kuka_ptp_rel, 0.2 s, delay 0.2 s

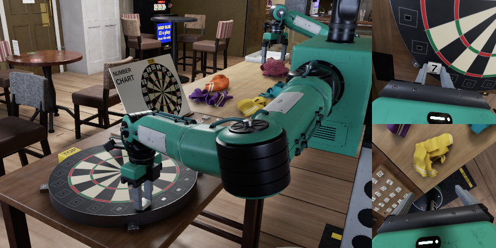R joints 104 91 -78 121 -76 112 -118, 393 -480 260, -1 0 -100, -48 -88 0, 110. L joints 83 94 -95 121 84 -79 28, 406 501 37, 0 1 -100, 1 -100 -1, 33. Torso joints 577. Base. Camera -64 1085 545, 47 -80 -37, -86 -52 2

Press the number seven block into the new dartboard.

L: PTP_REL {A1 -0.03, A2 0.01, A3 -0.04, A4 -0.03, A5 -0.06, A6 0.06, A7 -0.03}
L: GRIP(46.0)
